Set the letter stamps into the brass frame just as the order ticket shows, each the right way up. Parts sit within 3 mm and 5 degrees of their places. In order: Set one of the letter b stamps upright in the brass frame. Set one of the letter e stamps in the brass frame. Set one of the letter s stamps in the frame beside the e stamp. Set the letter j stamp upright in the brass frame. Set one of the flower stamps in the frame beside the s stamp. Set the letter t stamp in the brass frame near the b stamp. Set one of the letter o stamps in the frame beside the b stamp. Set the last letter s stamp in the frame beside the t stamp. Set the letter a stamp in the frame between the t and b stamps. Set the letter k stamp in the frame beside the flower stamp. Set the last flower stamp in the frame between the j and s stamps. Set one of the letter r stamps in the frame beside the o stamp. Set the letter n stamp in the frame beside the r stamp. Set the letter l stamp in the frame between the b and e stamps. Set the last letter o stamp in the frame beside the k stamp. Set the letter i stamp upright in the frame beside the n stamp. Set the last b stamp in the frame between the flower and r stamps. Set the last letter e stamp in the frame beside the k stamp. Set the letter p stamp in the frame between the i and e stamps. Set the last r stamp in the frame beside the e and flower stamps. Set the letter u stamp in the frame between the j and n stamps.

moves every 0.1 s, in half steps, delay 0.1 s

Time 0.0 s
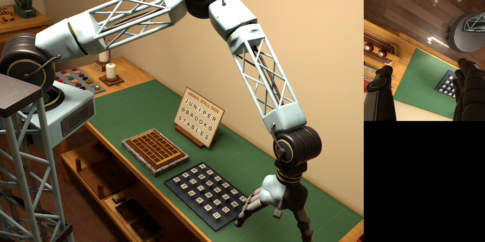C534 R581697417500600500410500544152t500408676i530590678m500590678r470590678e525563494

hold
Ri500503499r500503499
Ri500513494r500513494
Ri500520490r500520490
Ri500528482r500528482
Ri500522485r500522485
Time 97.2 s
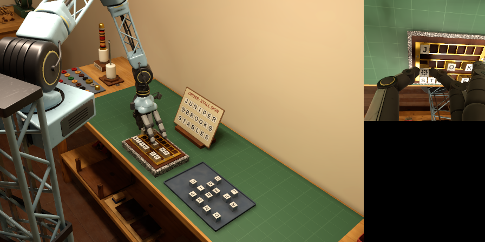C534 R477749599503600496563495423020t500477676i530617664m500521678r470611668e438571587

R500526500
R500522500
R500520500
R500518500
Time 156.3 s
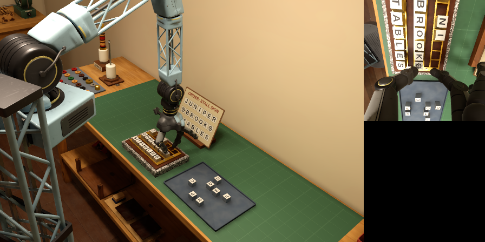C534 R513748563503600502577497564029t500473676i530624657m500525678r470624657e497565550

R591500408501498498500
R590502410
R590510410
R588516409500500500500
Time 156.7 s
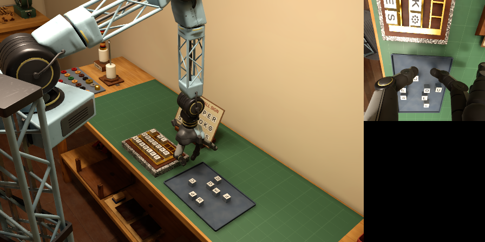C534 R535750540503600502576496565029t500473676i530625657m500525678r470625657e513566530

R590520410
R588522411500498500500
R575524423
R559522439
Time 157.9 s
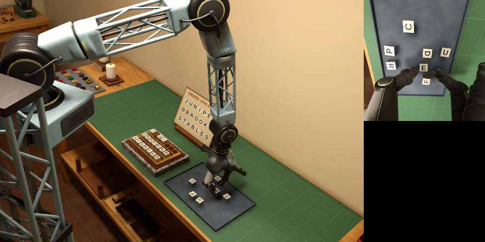C534 R557757518503600503575496566029t500473676i530625657m500525678r470625657e527576505

R498528499
R498530499
R500522500
R500512500
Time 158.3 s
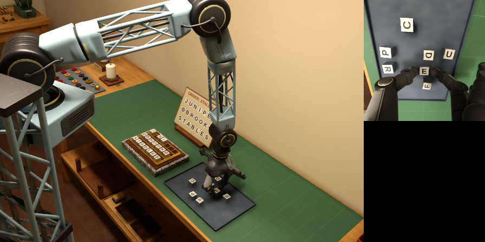C534 R557763518503600503575496566029t500473676i530625657m500525678r470625657e528581505

hold
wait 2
Rt500503500m500497500
Rt500505500m500496500
Rm500495500
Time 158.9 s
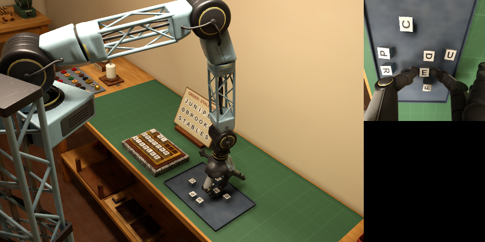C534 R557763518503600503575496566023t500476676i530625657m500522678r470625657e528582505

Rt500505500m500495500
Rt500501500m500499500
Rt500502499i500496503m500496498r500496503
Ri500494505r500494505
Rt500504499i500493506m500495499r500493506
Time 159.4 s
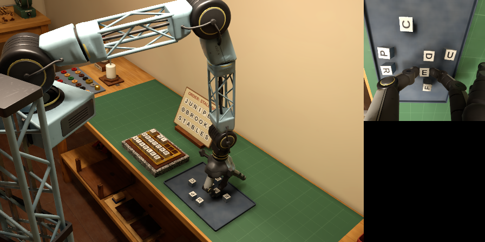C534 R557763518503600503575496566021t500477676i530621660m500521678r470621660e528582505

R500494500i500493506r500493506
R500484500i500493505r500493505
R497468503500502500500i500496503r500496503
R494454508500506500500
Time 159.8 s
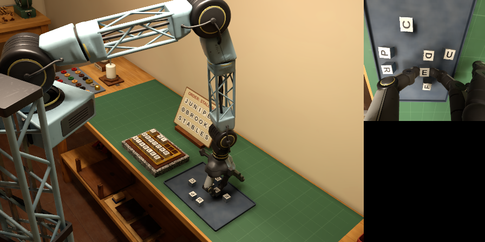C534 R557760518504600503576495565020t500477676i530613666m500521678r470613666e527579505

R482446525500518500500i500497502r500497502
R463444547499534502500
R446452570499552502500
R433464588500564500500
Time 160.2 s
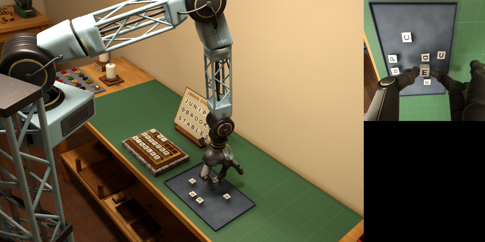C534 R550748528504600502589496544020t500477676i530611668m500521678r470611668e520567516

R426478594498568499500
R426490594497570501500
R429498593499568502500e422500616
R433502588500564500500
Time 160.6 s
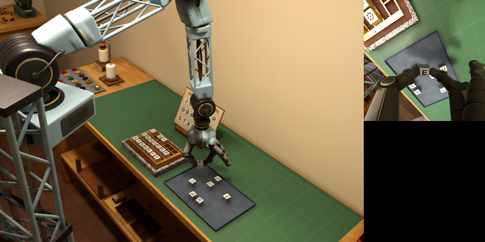C534 R534745548504600500600496493020t500477676i530611668m500521678r470611668e505564541

R435502584500560500500
R436502581500558500500
R439504580498558499500
R441506576498556499500
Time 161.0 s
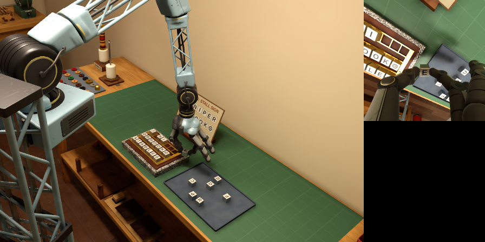C534 R522746564504600498589496455020t500477676i530611668m500521678r470611668e486566562

R444506573500552500500
R452506561500546500500
R470506541500530500500
R484504521500514500500
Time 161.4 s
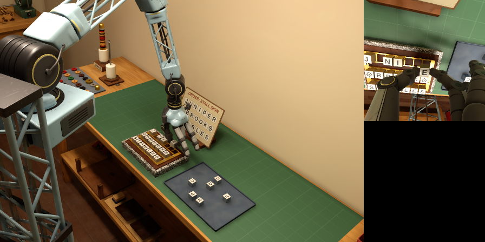C534 R510747578503600496566496425020t500477676i530611668m500521678r470611668e468570575

hold
hold
hold
R500500500500500500500
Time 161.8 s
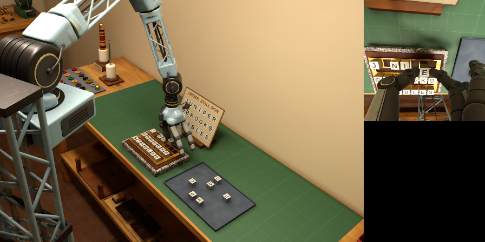C534 R509748580502600496564496423020t500477676i530611668m500521678r470611668e467570576

R500502500501502498500
R500512500
R500522500501502498500
R500526500m500494498
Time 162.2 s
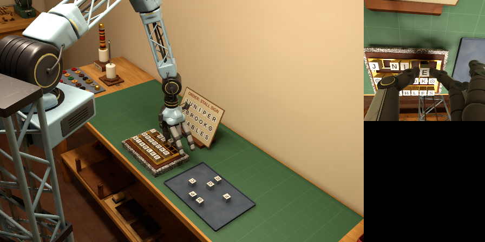C534 R509750580503600497563495422020t500477676i530611668m500521678r470611668e468572576

R501524498500502500500
R501520498
R500516500
R500510500
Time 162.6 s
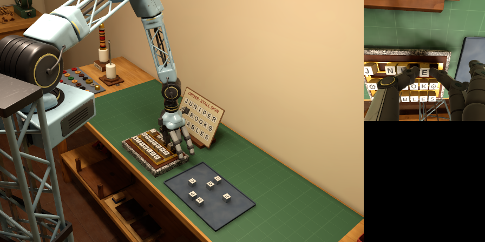C534 R509754580503600497562495422020t500477676i530611668m500521678r470611668e470576576

hold
hold
Rt500502500m500496499
Rt500501500m500499500
Rt500499500m500501500
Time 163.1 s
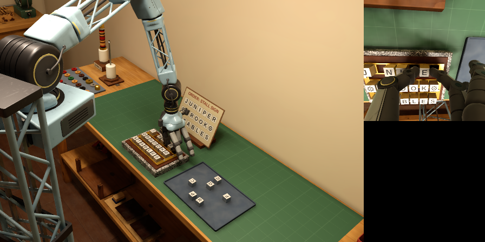C534 R509755580503600497562495422023t500476676i530611668m500522678r470611668e470577576

hold
Rt500499500m500501500
Rt500499500m500501500
Rt500497500m500503500
hold
Ri500502498r500502498
Ri500508494r500508494
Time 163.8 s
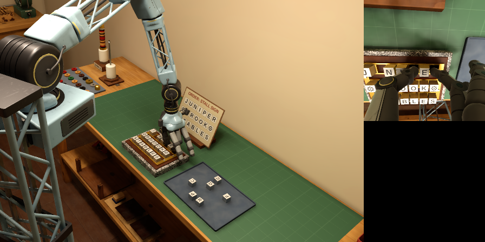C534 R509755580503600497562495422028t500473676i530611667m500525678r470611667e470577576

Ri500511492r500511492
Ri500510493r500510493
R500498500i500507494r500507495
R500492500r500503497
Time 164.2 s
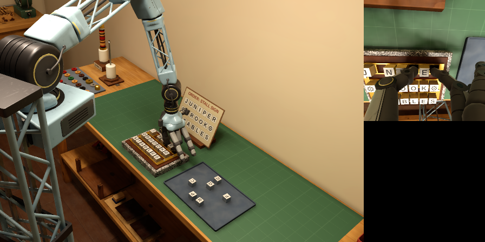C534 R509755580503600497562495422029t500473676i530622659m500525678r470623659e470577576

R501484498r500502498
R502476492500504500500i500505496r500503497
R506472483500512500500i500505496
R514476460500528500500
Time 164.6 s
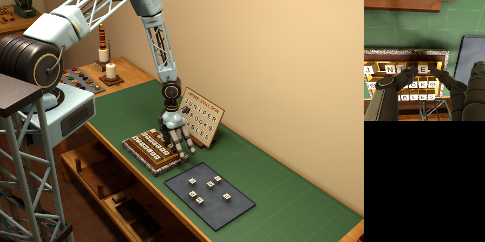C534 R510751578504600497559495419029t500473676i530622660m500525678r470622660e470572575

R522484433500544500500i500503497r500504496
R532492411500560500500
R539496397499572502500
R540500389499576502500r500503497
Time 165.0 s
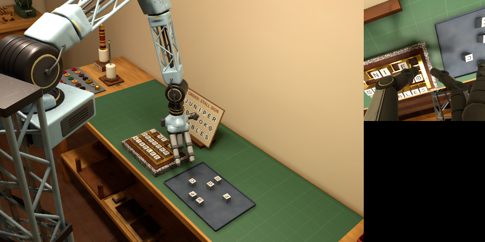C534 R517748557501600495512495401029t500473676i530624657m500525678r470622660e480569568

R539504388500576500500
R539510388500576500500r500503497
R539516388500574500500
R539520388500574500500e569526442
